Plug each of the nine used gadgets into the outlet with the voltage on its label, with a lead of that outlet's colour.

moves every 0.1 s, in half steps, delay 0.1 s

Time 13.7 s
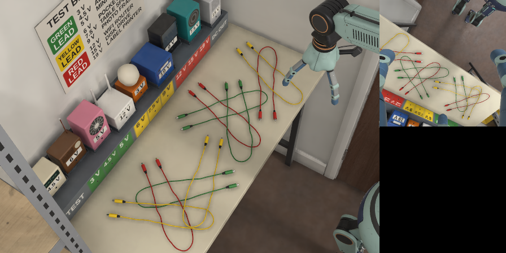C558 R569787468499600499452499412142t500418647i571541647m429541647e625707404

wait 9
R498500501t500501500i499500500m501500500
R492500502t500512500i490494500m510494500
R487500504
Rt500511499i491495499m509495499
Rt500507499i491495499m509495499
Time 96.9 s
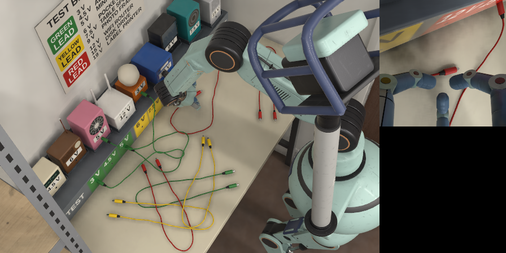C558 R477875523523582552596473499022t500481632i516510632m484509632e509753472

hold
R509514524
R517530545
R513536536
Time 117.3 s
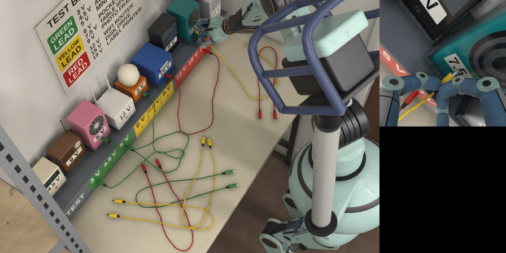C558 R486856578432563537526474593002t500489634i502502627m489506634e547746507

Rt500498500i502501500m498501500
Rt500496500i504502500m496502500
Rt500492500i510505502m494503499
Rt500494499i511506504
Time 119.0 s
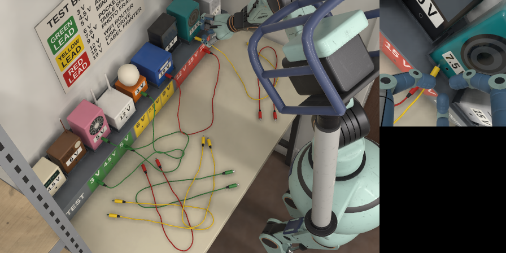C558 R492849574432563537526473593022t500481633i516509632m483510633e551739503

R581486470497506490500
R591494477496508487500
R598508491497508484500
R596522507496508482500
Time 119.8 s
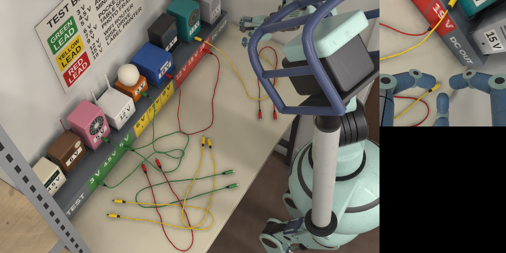C558 R530853572449576541532472590022t500481633i516509632m483510633e565732501

R541572520496508487500
R519566513497506490500
R504558505499504494500
R497538504
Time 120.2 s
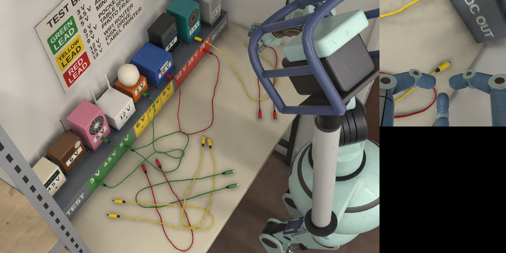C558 R540868577459581541534472590022t500481633i516509632m483510633e566741510

R498516501499502498500
hold
hold
R499502503
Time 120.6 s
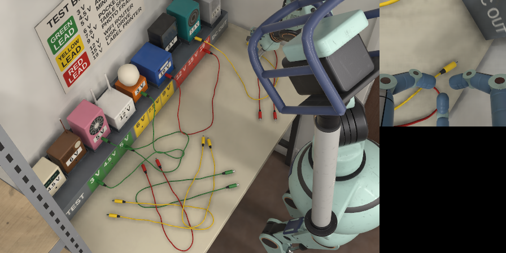C558 R540873577461582541535472589022t500481633i516509632m483510633e565744513

R490510511
R481518520
R474522525500498500500
R476524525
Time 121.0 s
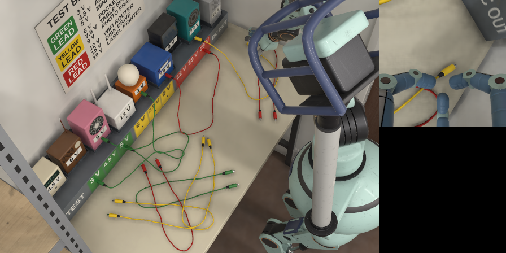C558 R537876580461582541535472589022t500481633i516509632m483510633e563748515

R488526517
R496528506
R500522500
R500514500
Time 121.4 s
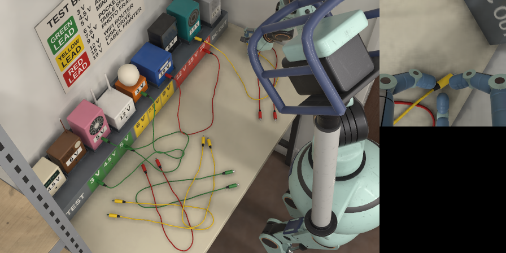C558 R534881583460582541534472590022t500481633i516509632m483510633e562753518

R500510500t500505500i496498500m504497500
hold
Ri496498500
Rt500504500i496498500m503496500
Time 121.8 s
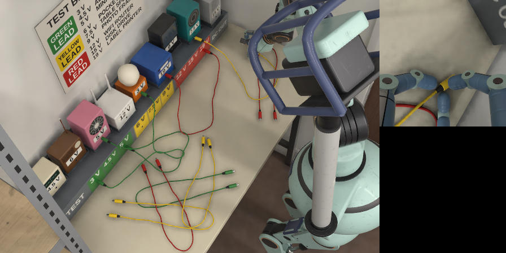C558 R534882582460582541534472590017t500484632i514508632m486510632e562753518

Rt500504500i496498500m503496500
Rt500504500i496497500m503496500
Rt500504500i500501500m499500500
Rt500504500i500501500
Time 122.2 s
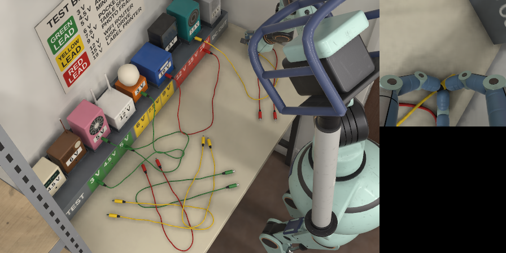C558 R535882583461582541534472590009t500489632i512505633m489506633e562753518

Rt500500499i498500499m501499499
Rt500501499i495497498m504496498
Rt500501498i494497497m505496497
R498496501m505497498
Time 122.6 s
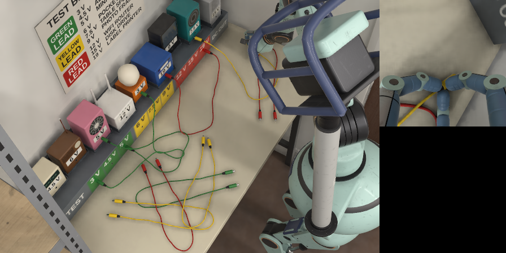C558 R535882583461582541534471589008t500489632i511506632m489507632e562753518

R498486501i496498499m504497498
R498476501t500503498m504497498
R500472500t500503498i500500501m504497497
R500466500i499500500m503497498
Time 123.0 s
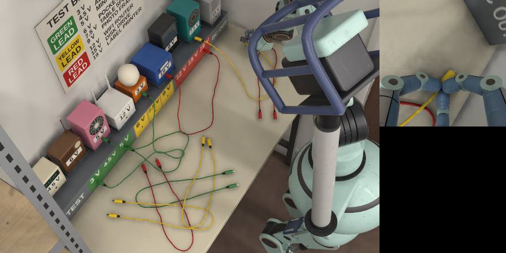C558 R534879583460582541534472590004t500489632i507504630m491506632e562750516

R500464500t500503498i498499499m504496497
R500478500
R500492500t500504498
hold
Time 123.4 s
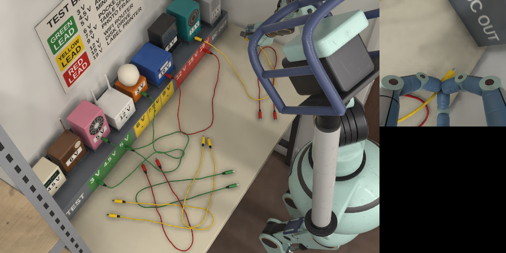C558 R534873583460582541534472590003t500489632i506503630m491506632e562746514

hold
R485478483501498502500
R469456464503496501500
R458442449503496501500
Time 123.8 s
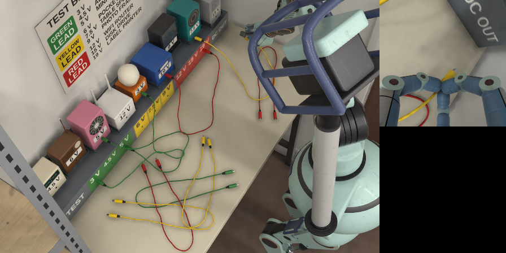C558 R533871582460582541534472590003t500490632i506503630m491506632e562745512

R452436441501496502500
R445440435502496504500m504495496
R441450428502496504500t500504497i498499499m504494496
R436464422502496504500t500505497m505494496
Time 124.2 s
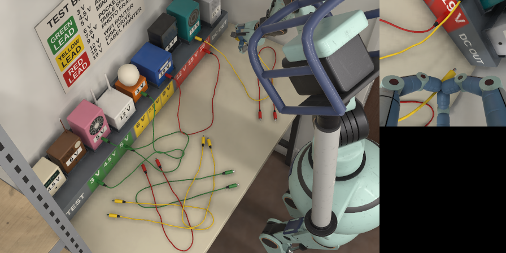C558 R523858569457580542532470590003t500490632i506503630m491506632e558733500

R433476421504494503500
R431490420504494503500t500504498m505496497
R430498418502494504500
R432500417503494505500
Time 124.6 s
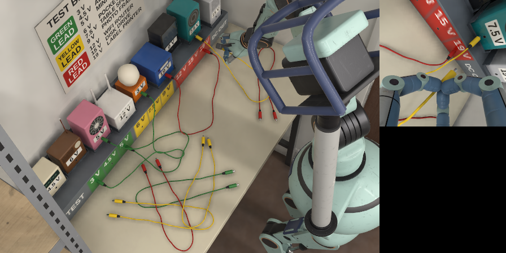C558 R508852552454578542529468590002t500490632i506503630m491506633e552726488

R432500417503496505500m506496496
R432502417502496504500
R429500416502494504500
R429500416503494505500
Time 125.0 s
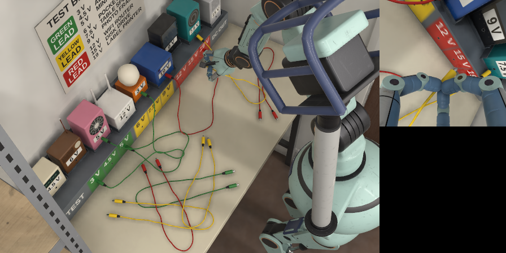C558 R493852534451576542527467591002t500490633i506503630m491506633e545725480

R429500416503494505500
R432500417502494504500
R433502419502494504500
R432508422502496504500
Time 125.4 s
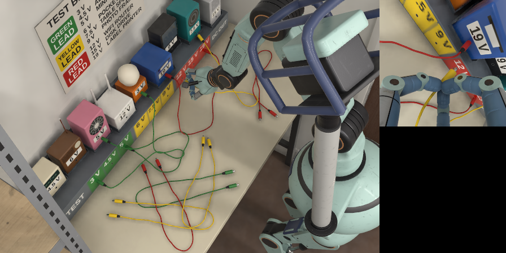C558 R477852515447574542524466591002t500490633i506503630m491506633e537725471

R430520427502496504500
R434546450503494505500
R444570471
R457578494502496504500t500505497i497499499
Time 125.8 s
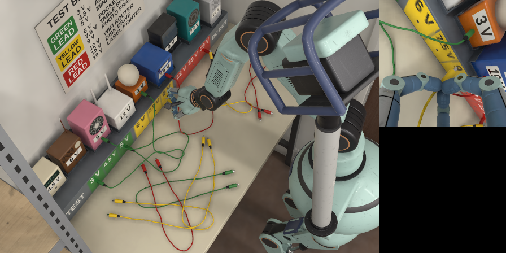C558 R461859500443571541522465591002t500490633i506503630m492506633e522735466

R472574507i496498499m507495495
R483564510t500506496i496498498m507495494
R487548511m508494494
R494526505t500505496m507495494
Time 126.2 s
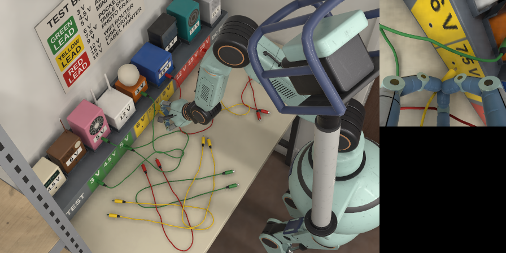C558 R455874501442570541521464591002t500490633i506503630m491506633e512747469

Rt500505497i498499499m506496495
R500500500
hold
hold
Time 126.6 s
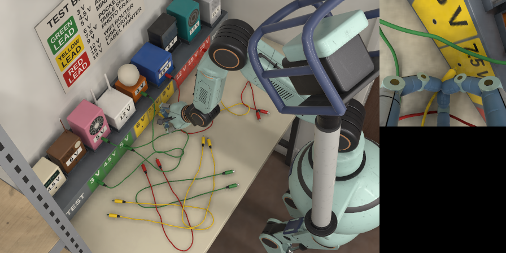C558 R454876501442570541521464591002t500490633i506503630m492506633e512748470

R497498504497502499500
R492494506495506494500
R489496510495506494500
R489502510
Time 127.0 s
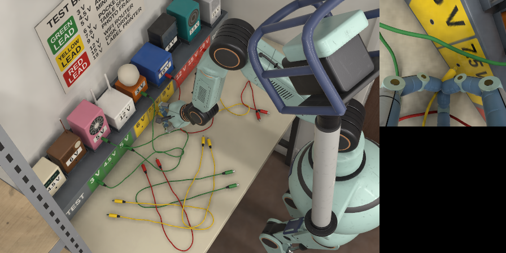C558 R453876502444572541522466591002t500490633i506503630m492506633e512747469

R491504509
R490500507
R490498507
R488498508i497498499m506495495
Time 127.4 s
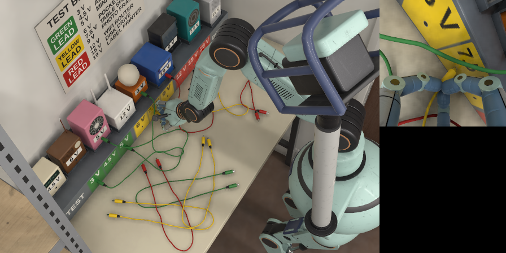C558 R452876504446573541523466591002t500490633i506503630m492506633e512748470

R486500509t500506496i496498498m507494494
R483500510i496497498m508494494
R485500511
hold
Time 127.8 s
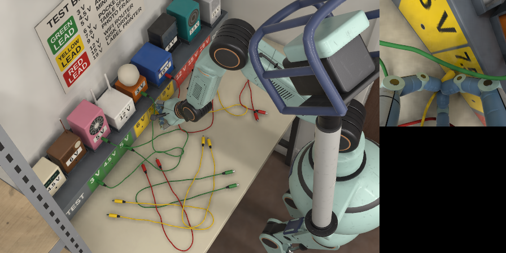C558 R450876504446574540523467591002t500490633i505503629m491506633e512748470

R497498504
R504498498
R505500497
Rt500506496i497498498m508495494
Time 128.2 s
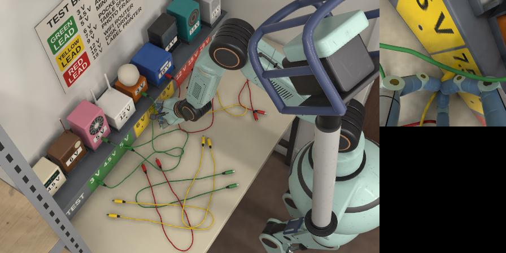C558 R450876505445573541523466591002t500490633i505503630m491506634e512748470

R504500498i498499499m507496495
Rt500505497
Rt500506496i497498498m507495494
Rt500504497i498499499m505495495
Rt500498498i504502501m499499497
Rt500492499i509505502m494502499
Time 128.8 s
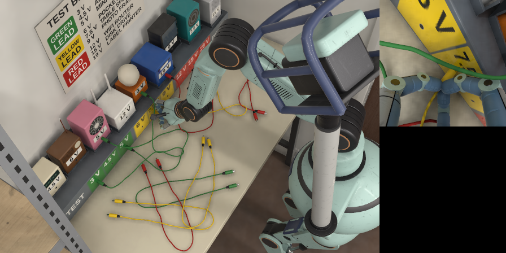C558 R450876505445573541523466591002t500490633i505503630m492506634e512748470

R501500497t500491499i511506502m492503499
Rt500492501m492504501
R500500500t500497501m496502501
hold
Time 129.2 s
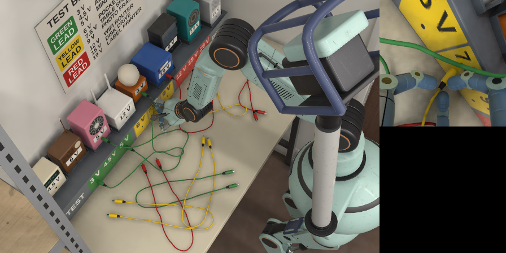C558 R451876504445573541523466591019t500482632i515508632m485509632e512748470

hold
R502500499
R504498498
R505494496
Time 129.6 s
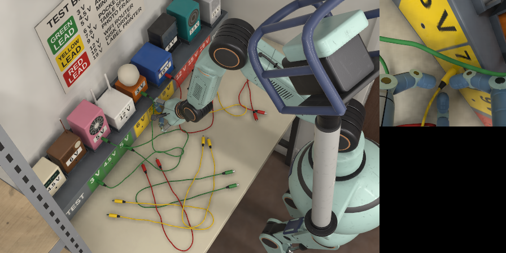C558 R451876504445573541523466591022t500481633i516509632m484510633e512748470

R508488494
R515478490
R521466488
R531456490499502498500
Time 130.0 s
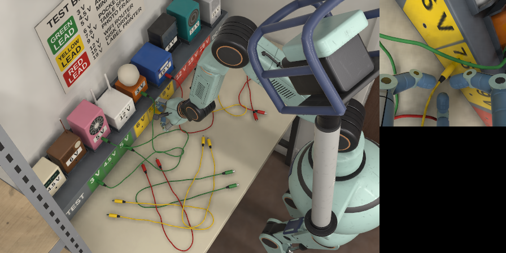C558 R453872502445573541523466591022t500481633i517509632m484510633e514745469

R541452498499504498500
R553448510499510498500
R567440519499516498500
R573446536498520496500
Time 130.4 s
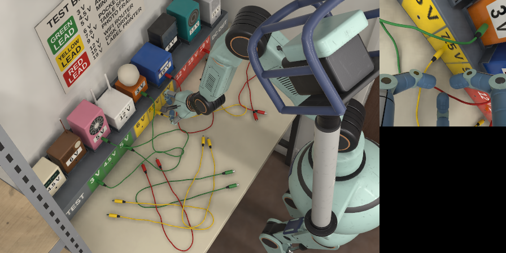C558 R466859504449574544529467590022t500481633i517509632m484510633e526731466

R575458555498522496500
R570476573498524496500
R563490585496526497500
R558498590496526497500
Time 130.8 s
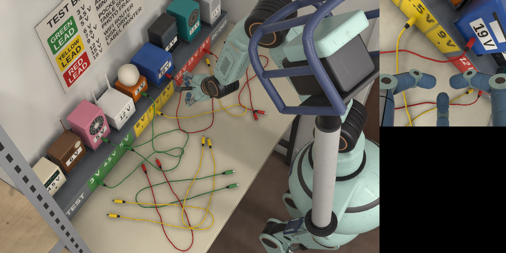C558 R481853518458576550544468584022t500481633i517509632m484510633e536725470

R558500590498526496500
R558500590498526496500
R556502589496526497500
R549518589496524497500
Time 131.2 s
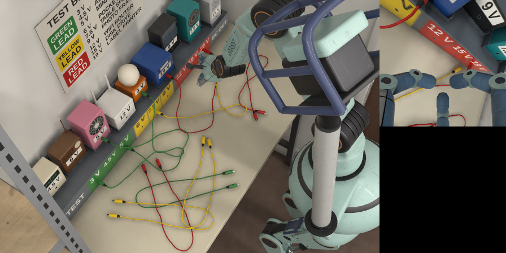C558 R492853535468578554556469577022t500481633i517509632m484510633e539726475

R535538587498524496500
R513556569499522498500
R494568547499518498500
R483568530499514498500
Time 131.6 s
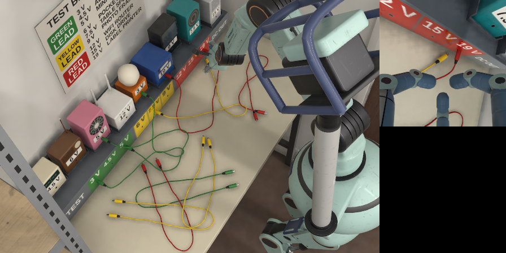C558 R499863552479580557568470567022t500481633i517509632m484510633e537733486

R480560518500510500500
R485538510
R493516503
hold
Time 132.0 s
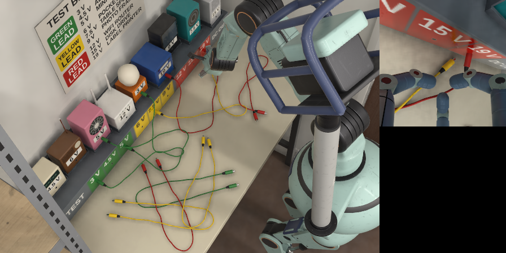C558 R495873556483580558572470563022t500481633i517509632m484510633e530744493

hold
R491520528500502500500
R485538552
R488540539500502500500
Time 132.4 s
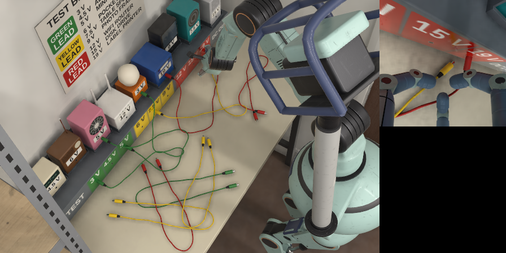C558 R494877562483580558572470562022t500481633i517509632m484510633e529749496

R495532513
R500520500
R500512500
R500510500m498499500
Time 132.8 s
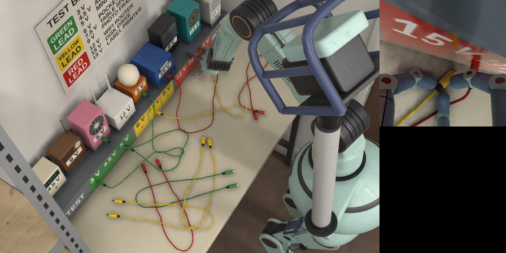C558 R493882563484580558573470562021t500481633i517509632m485510632e527753498

R500510500t500505500i496498500m503496500
hold
Rt500505500i496498500
Rt500505500i496498500m503495500
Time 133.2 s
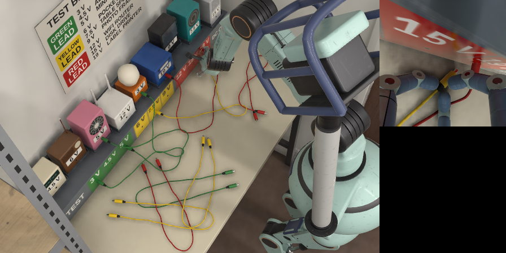C558 R493882563484580558573470562015t500485633i514508633m487510633e527754498

Rt500504500i496498500m503495500
Rt500504500i496498500m499498500
Rt500505500i496497500
Rt500500499i499499499m501497499
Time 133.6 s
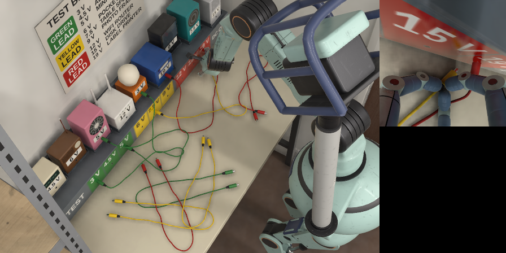C558 R494882563484580558573470562009t500490633i510506633m488510633e527754498

Rt500502497i496497497m505495497
Rt500503497i495497497m506494497
Ri495497497
R498496501
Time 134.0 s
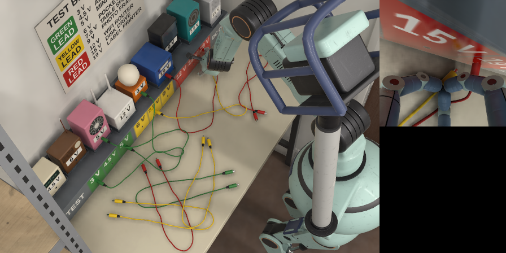C558 R493882563484580558573470562006t500490632i509505631m490508632e527754498

R498484501t500504497i495497498m504495497
R502476499t500505497i496498498m504495497
R508472494t500504498i498499499
R510466493
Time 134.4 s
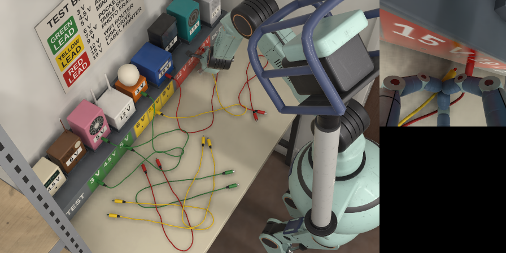C558 R494879563484580558573470562002t500491632i506504630m491507632e528751497

R508464494
R505476497
hold
hold
